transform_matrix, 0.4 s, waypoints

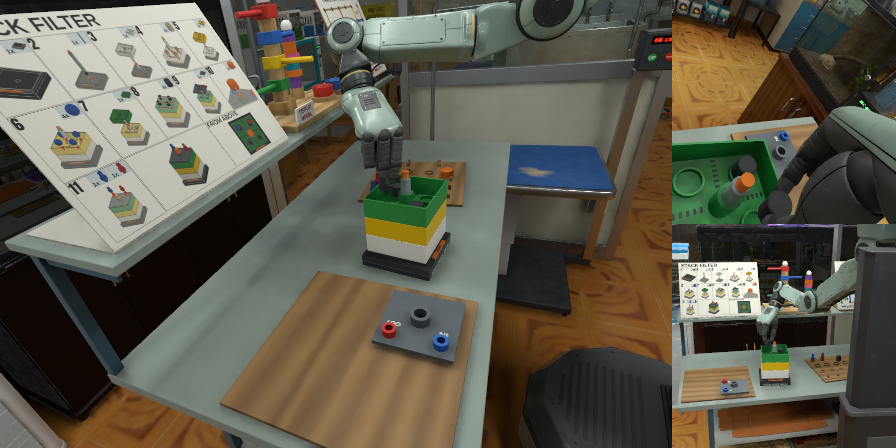R 608 314 205, -1 -1 -100, -71 70 0, 12, tips 20 34 148, 21 76 150, 9 54 76, -13 52 67. Base. Camera 316 914 494, 50 -70 -50, -85 -52 -12
matrix: -0.700 -0.714 -0.006 0.608 -0.714 0.700 -0.007 0.314 0.010 -0.001 -1.000 0.205; gripper: 0.012; thumb: 0.020 0.034 0.148; index: 0.021 0.076 0.150; middle: 0.009 0.054 0.076; ring: -0.013 0.052 0.067
base: 0.000 0.000 0.000

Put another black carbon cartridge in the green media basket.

matrix: -0.700 -0.714 -0.002 0.608 -0.714 0.700 -0.002 0.317 0.003 0.000 -1.000 0.170; gripper: 0.000; thumb: 0.022 0.042 0.147; index: 0.022 0.068 0.148; ring: -0.013 0.051 0.067
